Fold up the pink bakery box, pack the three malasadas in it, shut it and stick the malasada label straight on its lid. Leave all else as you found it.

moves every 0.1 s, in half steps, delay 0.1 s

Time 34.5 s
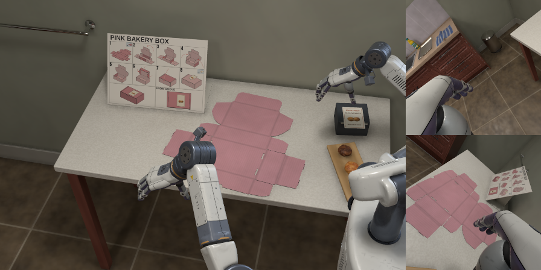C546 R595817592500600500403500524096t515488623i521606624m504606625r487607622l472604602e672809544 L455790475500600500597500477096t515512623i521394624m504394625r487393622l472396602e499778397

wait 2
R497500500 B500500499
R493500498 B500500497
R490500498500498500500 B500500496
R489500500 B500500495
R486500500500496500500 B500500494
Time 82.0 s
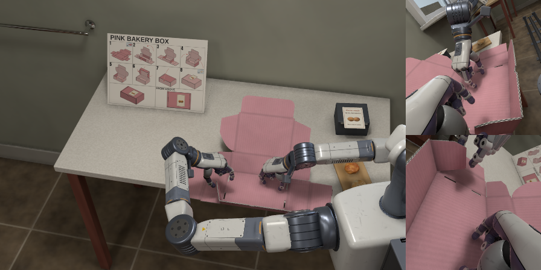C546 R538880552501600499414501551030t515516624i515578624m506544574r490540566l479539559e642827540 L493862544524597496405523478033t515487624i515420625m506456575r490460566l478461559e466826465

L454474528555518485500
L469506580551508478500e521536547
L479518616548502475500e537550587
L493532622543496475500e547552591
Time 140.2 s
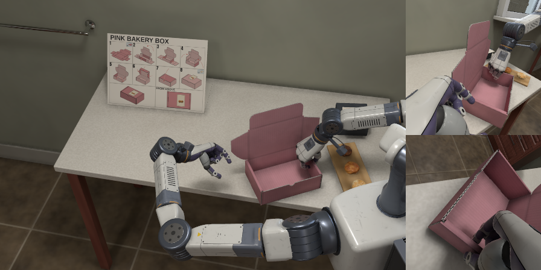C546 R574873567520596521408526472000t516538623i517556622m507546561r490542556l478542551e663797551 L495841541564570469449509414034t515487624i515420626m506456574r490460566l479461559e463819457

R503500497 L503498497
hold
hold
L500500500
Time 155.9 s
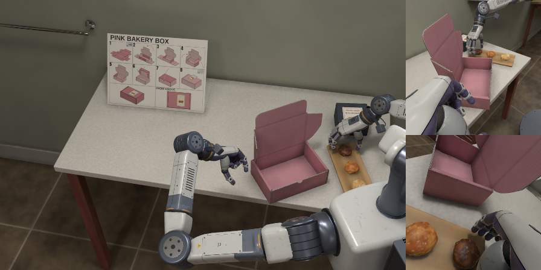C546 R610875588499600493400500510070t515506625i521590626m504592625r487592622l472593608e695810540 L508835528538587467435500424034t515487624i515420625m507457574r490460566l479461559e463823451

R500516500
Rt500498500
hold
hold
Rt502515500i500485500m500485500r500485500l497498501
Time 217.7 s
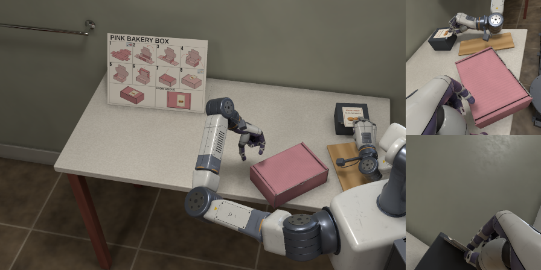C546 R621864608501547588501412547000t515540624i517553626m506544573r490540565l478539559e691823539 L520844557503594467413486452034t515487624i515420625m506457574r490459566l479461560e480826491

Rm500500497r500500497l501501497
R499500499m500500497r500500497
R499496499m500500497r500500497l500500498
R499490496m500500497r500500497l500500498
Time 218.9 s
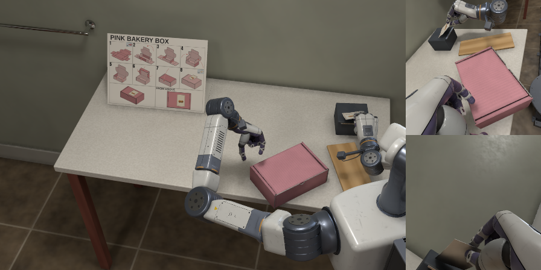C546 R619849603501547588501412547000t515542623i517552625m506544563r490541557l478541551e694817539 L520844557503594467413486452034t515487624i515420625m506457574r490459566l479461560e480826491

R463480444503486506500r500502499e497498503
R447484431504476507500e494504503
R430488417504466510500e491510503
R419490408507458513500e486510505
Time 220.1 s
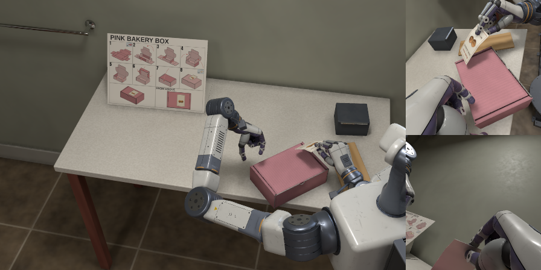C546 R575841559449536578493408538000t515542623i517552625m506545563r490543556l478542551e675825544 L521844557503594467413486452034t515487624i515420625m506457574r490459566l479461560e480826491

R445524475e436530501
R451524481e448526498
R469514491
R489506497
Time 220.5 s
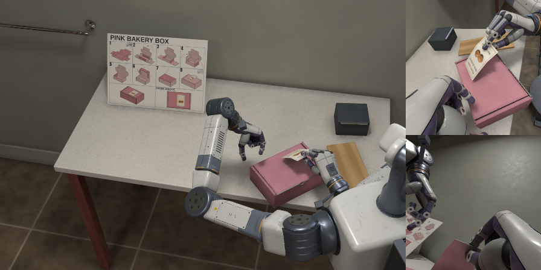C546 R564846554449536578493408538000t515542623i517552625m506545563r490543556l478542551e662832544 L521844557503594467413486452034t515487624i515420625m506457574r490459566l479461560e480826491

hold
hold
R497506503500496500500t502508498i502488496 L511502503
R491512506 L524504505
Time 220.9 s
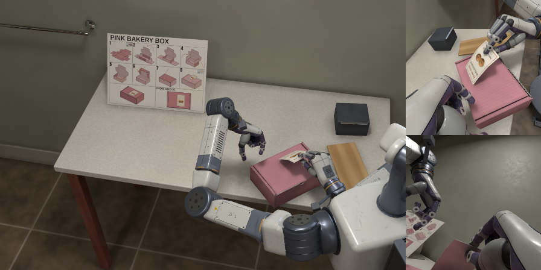C546 R562846554449536578493408538000t515542623i517552625m506545563r490543556l478542551e660833544 L521844557503594467413486452034t515487624i515420625m506457574r490459566l479461560e480826491

R494516506500496500500 L532506505
R497518503 L535506505
R501522499 L537510506
R501524496 L540512506
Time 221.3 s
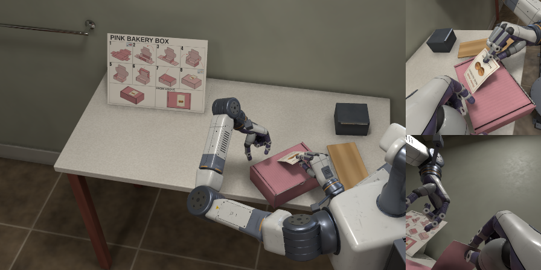C546 R561849555447536577492408538000t515541624i518551626m506545562r490543556l478542551e661833544 L526845558503594467413486452034t515487624i515420625m506457574r490459566l479461560e483827493

R503526492e497512494 L541514505
R504528490e496510496 L544516505
R504524490 L547520505
R504518493 L552522505
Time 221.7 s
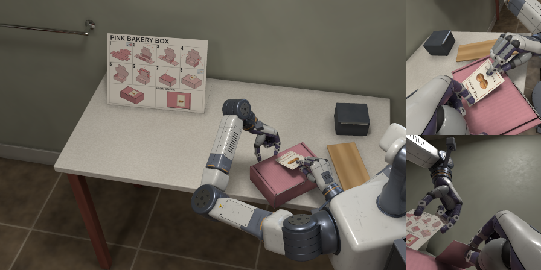C546 R562855553447536577492408538000t515541624i518551626m506545562r490543556l478542551e660836543 L535848559503594467413486452034t515487624i515420625m506457574r490459566l479461560e486830495

L556528506
L558536505
L541536502
R500500500 L521532499e504510499
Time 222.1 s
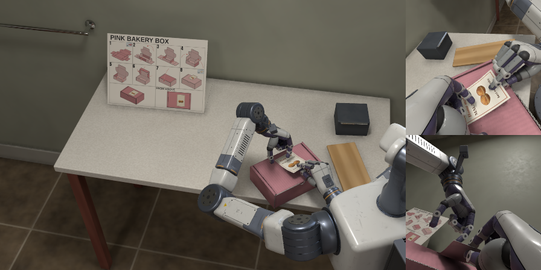C546 R562857552447536577492408538000t515541624i518551626m506545562r490543556l478542551e660837542 L546854560503594466413486452034t515487624i515420625m506457574r490459566l479461560e491833498

L506526497
L501526496
L500522497
L499520499
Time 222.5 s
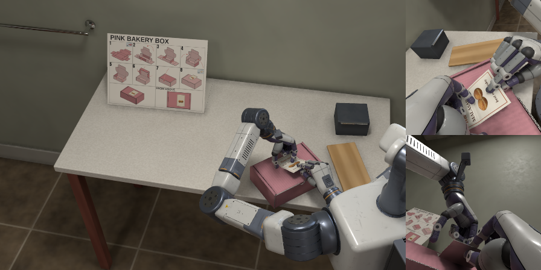C546 R562857552447536577492408538000t515541624i518551626m506545562r490543556l478542551e660838542 L549859560503594467413486452033t515487624i515420625m506457574r490459566l479461560e491836497

L499518499
Rt502511496i501491496
Li499498500
hold
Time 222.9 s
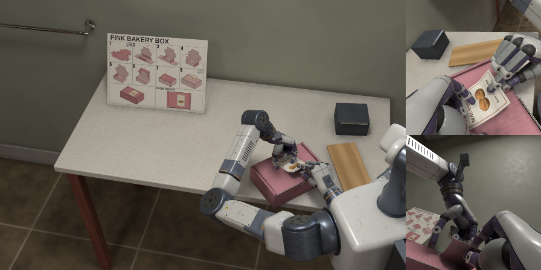C546 R562857552447537577492408538000t515539625i518550625m506545562r490543556l478542551e660838542 L550860560505594468413488452033t515487624i516422625m506457574r490459566l479461560e491836497

R499500501500500500500 Li498497501
Li498496501
hold
Li498495500
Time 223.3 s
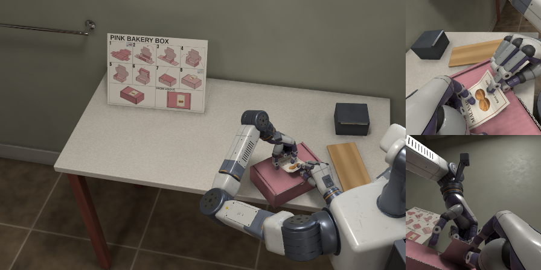C546 R562858552447537577492408538000t515539625i518550625m506545562r490543556l478542551e660838542 L550860560505594468413488452032t515487625i516422625m506457574r490459566l479461560e491837497

Rt502510497i500493498
Rt501504499i500497499
Rt500499500i501500500 Li498494500
R500500503t500498500i500503500
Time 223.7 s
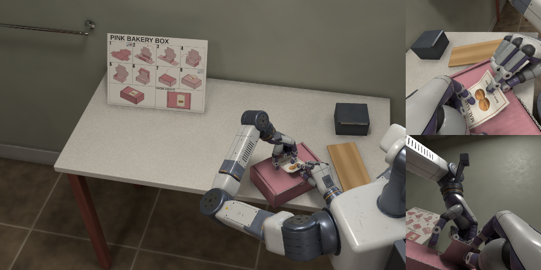C546 R562857552447537576492408538000t515537625i517550625m506545562r490543556l478542551e660838542 L550861560505594467413488452033t515487625i515421625m506457574r490459566l479461560e491837497

Rt501498499i500505500 L497512500
Rt501490499i499515500m500499504r500498504l501498502 Li498494500
Rt501490498i498514500m500499507l500499503
Rt501491498m500499505r500498507l500498506
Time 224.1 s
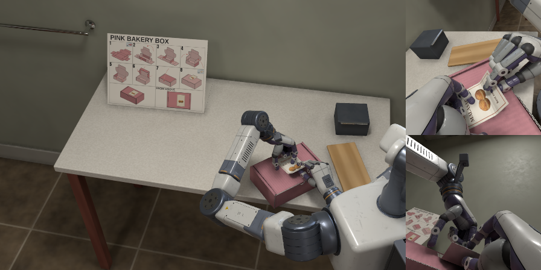C546 R562857552447536577492408538009t514528625i517560625m506544565r490542558l478541552e660838542 L550861559504594467413488452033t515487625i515420625m506457574r490459566l479461560e491837497

Rr500500504l500500504
R500502500m500499504r500500504
Rt502500500i500501500l501500502
Rt502501500r500500502l500500502
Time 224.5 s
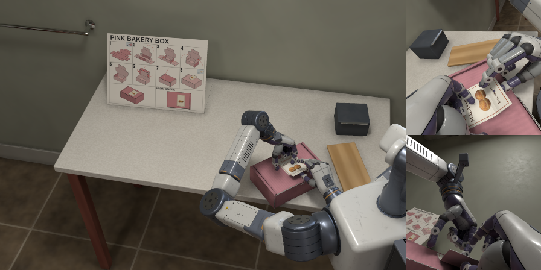C546 R562857552447536577492408538018t514522623i515567625m506543571r490541563l478540557e660838542 L550861559504594467413488452033t515487625i515420625m506457574r490459566l479461560e491837496

Rt502502501m500500502
Rm500501502r500499501l500500501 Li498494501
Rt501502501r500499501
Li498493500
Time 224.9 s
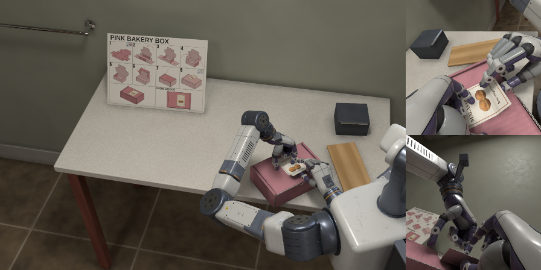C546 R562857552447536577492408538016t515524624i516567625m507543573r490541565l478540559e661838542 L550861559504594467413488452033t515487625i515421626m506457574r490459566l479461560e491837496

Rt501502500l501499501
hold
hold
Rt501502500 Li498493500
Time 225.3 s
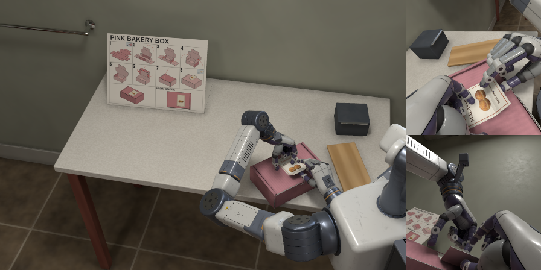C546 R562857552447536577492408538015t515525624i516567625m507543574r490540566l479539560e661838542 L550861559504594467413488452033t515487625i515420625m506457574r490459566l479461560e491837496

hold
R499500501
R499498501
R500492500
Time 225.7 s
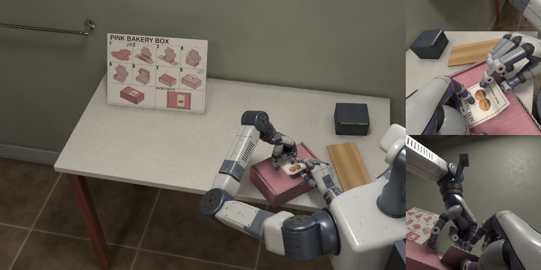C546 R562857552447536577492408538014t515526624i516567625m507543574r490540566l479539560e660838542 L550861559504594467413488452033t515487625i515420625m506457574r490459566l479461560e491837496

R503486497t502501500 Li498492500
R507482493
R509476489
R512474486t500504499
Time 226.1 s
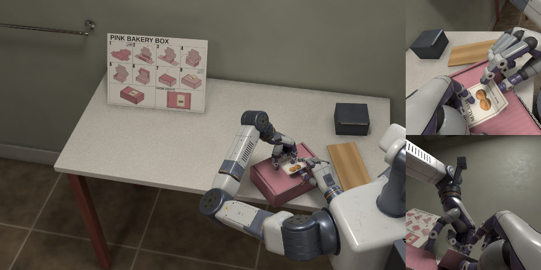C546 R563854551447536577492408538015t516525625i516567625m507543574r490540566l479539560e661837542 L549861560504594467413488452034t515487625i515419626m506457574r490459566l479461560e491837496

R514474489t499501500e506486506
R511482495e504490504 L499512501497500503500
hold
Li499494500
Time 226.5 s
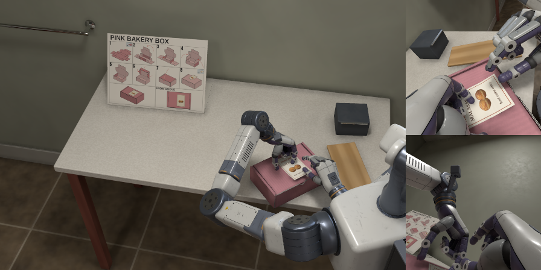C546 R565850548447537577492408538014t516527625i516567625m507543574r490540566l479539560e663835543 L550861559504594467413488452034t515487625i514419626m506457574r490459566l479461560e491837496

hold
hold
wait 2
R499502504
hold
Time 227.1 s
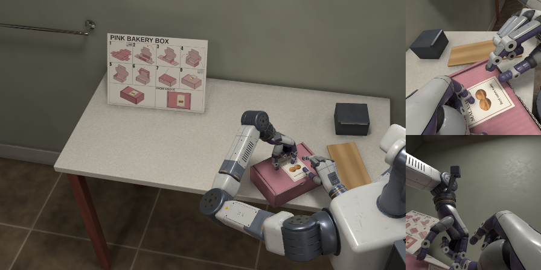C546 R565850548447536577492408538014t516527625i516567625m507543574r490540566l479539560e663835543 L550861559504594467413488452034t515487624i515419626m506457574r490459566l479461560e491837497

hold
Li500495500
hold
R506500506
R520498514
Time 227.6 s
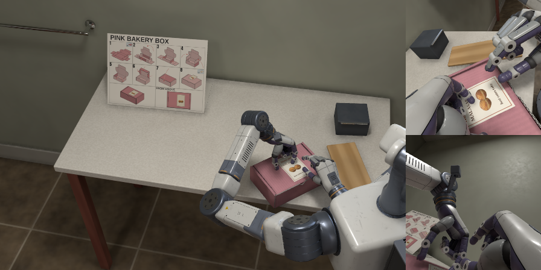C546 R565850549447536577492408538014t516527625i516567625m507543574r490540566l479539560e663835543 L549861560504594467413488452034t515487624i515419625m506457574r490459566l479461560e491837497

R534496523
R543496530e549474502 Li499495500
R550494537e557466501
R559492549e572460497 Li499495500
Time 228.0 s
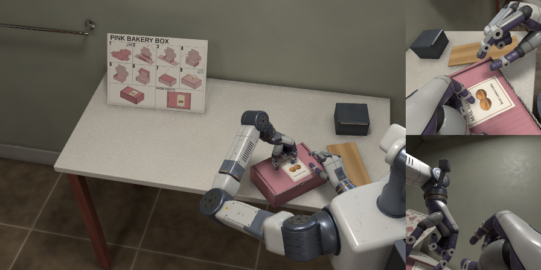C546 R573849553447536577492408538014t516527625i516567625m507543574r490540566l479539560e670832543 L549861560504594467413487452034t515487624i515419625m506457574r490459566l479461560e491837497

R566490559e581456491 L499504501
R568488567e581452486 L497490506i499496500
R565486570497498497500e581444483 L494480514
R560484573489492491500e587428477 L488478528i500501500
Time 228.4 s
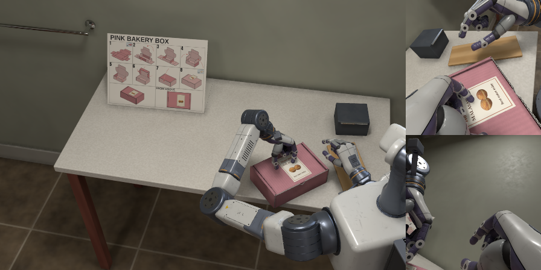C546 R586847566447537576492408538014t516527625i516567625m507543574r490540566l479539560e686823541 L549860560504594467413487452036t515487624i515415625m506457574r490459566l479461560e491836497

R553480574476484481500e590410469 L484490532i501504500
R544478577464476468500e585388462 L490506524
R537478578454468461500e571382459 L494518511e506502503
R529478573450464460500e539382468 L496518504i500501500
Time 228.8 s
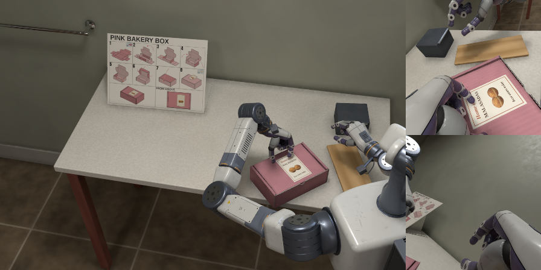C546 R596844581446559560471420553014t516527625i516567625m507543574r490540566l479539560e703805535 L547859566503594466413486452034t515487624i515419625m506457574r490459566l479461560e493833501

R519480565450464460500 L499514501
R513480557454468464500 L500506500
R507482533472480480500 L504488493
L510474479
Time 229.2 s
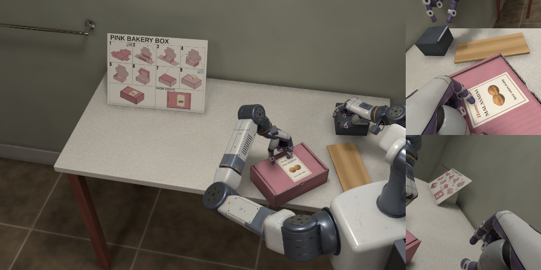C546 R601841593455586523440451564014t516527625i516568625m507543574r490540566l479539560e705780532 L547861566503594466413486452033t515487625i515420625m506457574r490459566l479461560e494834501

R501502499 L526470452
L536478434
L539488428
L532496441
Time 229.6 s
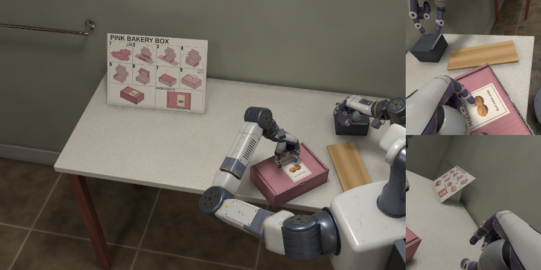C546 R601840593455587521439453564014t516527625i516568625m507543574r490540566l479539560e703775532 L552855556503594467413486452033t515487625i515420625m506457574r490459566l479461560e491835497

L519508465
L509518486
L503530497
L501532499
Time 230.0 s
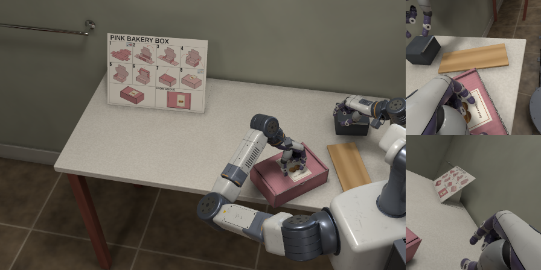C546 R601840593455587521439453564014t516527625i516568625m507543574r490540566l479539560e703775532 L556857549503594467413486452033t515487625i515420625m506457574r490459566l479461560e489838493

L499522499
L499498499
L496466496
L494450494
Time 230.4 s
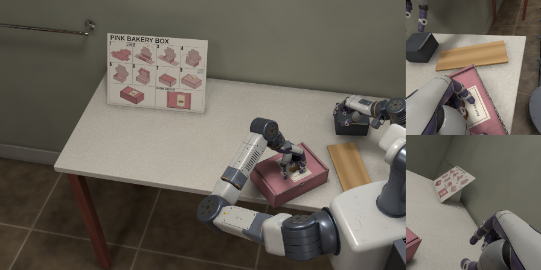C546 R601840593455587521439453564014t516527625i516568625m507543574r490540566l479539560e703775532 L556860548503594466413486453033t515487625i515420625m506457574r490459566l479461560e489840492

L496464496
L499488499
hold
hold
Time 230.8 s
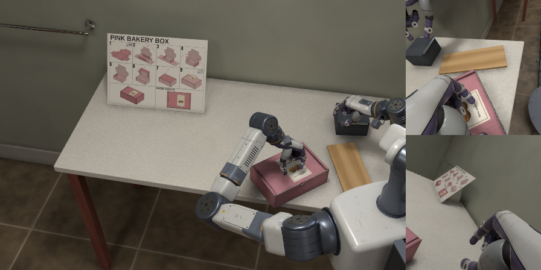C546 R601840593455587521439453564014t516527625i516568625m507543574r490540566l479539560e703775532 L555854548503594466413486452033t515487625i515420625m506457574r490459566l479461560e488837493

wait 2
R501498499
hold
R500500497
hold
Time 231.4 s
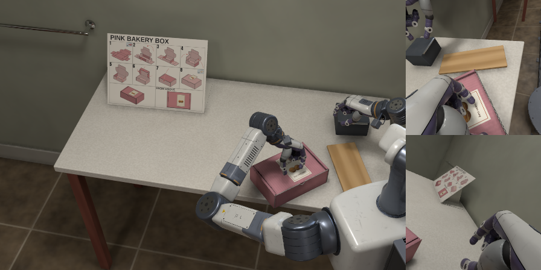C546 R601840593455587521439453564014t516527625i516568625m507543574r490540566l479539560e703775532 L555854548503594466413486452033t515487625i515420625m506457574r490459566l479461560e488837493

hold
R506496503t499497500i499503501 L478480483t500503500i500497500
R511490506t499485500i499514501 L455460465t500515500i500485500
R513486507t500474500i500526500 L438450454t500525499i500477499
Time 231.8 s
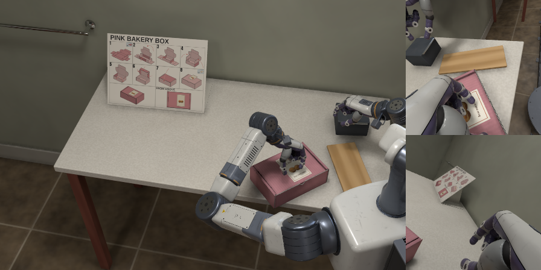C546 R601840593455587521439453564015t515526625i515568625m507543574r490540566l479539560e703775532 L554853547503594466413486453034t515487625i515419625m506457574r490459566l479461560e487837493

R511486506t500467499i500529499 L434454452i500480498
R513488507t500475498i500523497 L424456454
R513490507 L420458455
R513488507 L410458451e450464434
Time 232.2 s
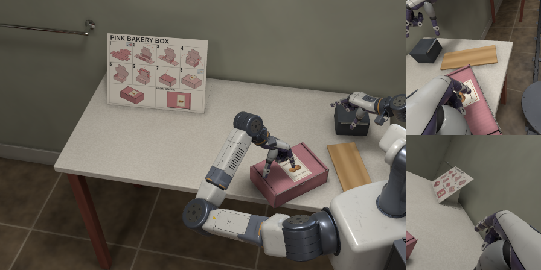C546 R604837594455587521439453564065t515492624i515601625m506543574r490540566l479539560e705773530 L540843537503594467413486452070t515511623i515395624m506457574r490459566l479461560e477832483

R513486507 L405460448
R513488507 L398462443
R511490506 L399466445
R507494504 L434478464
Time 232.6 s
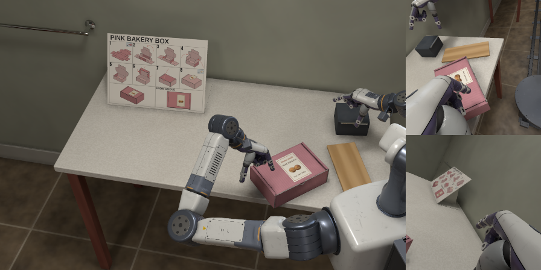C546 R607835596455587521439453564071t515488623i515605623m506543574r490540566l479539560e706772529 L520834527503594467413486452071t515512623i515394624m506457574r490459566l479461560e467824468

L475492486
hold
hold
R500500500
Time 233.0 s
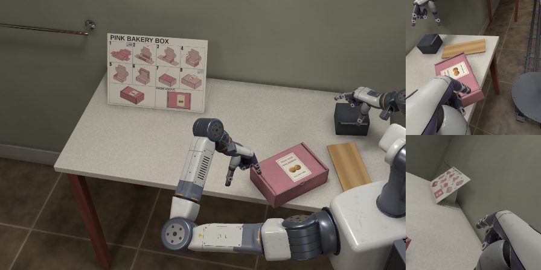C546 R608834596455587521439453564071t515488623i515605623m506543574r490540566l479539560e706771528 L511831522503594467413486452071t515512623i515394624m506457574r490459566l479461560e464821461

hold
hold
hold
hold
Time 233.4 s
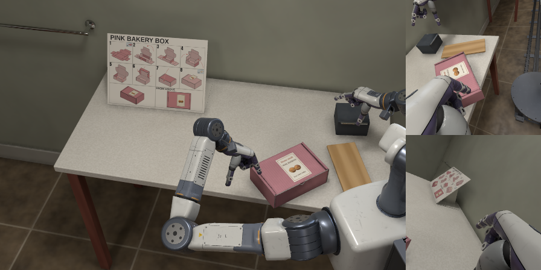C546 R608834596455587521439453564071t515488623i515605623m506543574r490540566l479539560e706771528 L511831522503594466413486452071t515512623i515394624m506457574r490459566l479461560e464821462

hold
hold
hold
hold
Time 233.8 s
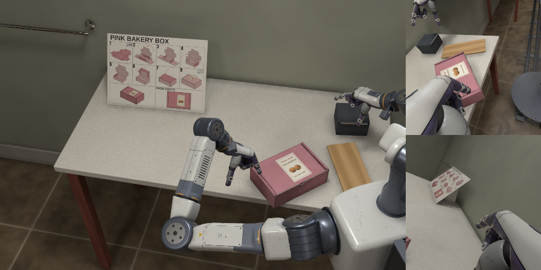C546 R608834596455587521439453564071t515488623i515605623m506543574r490540566l479539560e706771528 L512831522503594466413486452071t515512623i515394624m506457574r490459566l479461560e464821462

hold
hold
hold
hold
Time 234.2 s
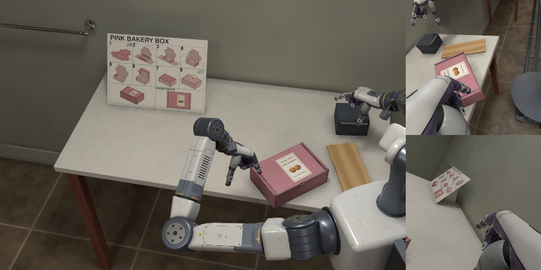C546 R608834596455587521439453564071t515488623i515605623m506543574r490540566l479539560e706771528 L512831522503594466413486452071t515512623i515394624m506457574r490459566l479461560e464821462

hold
hold
hold
hold
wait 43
done
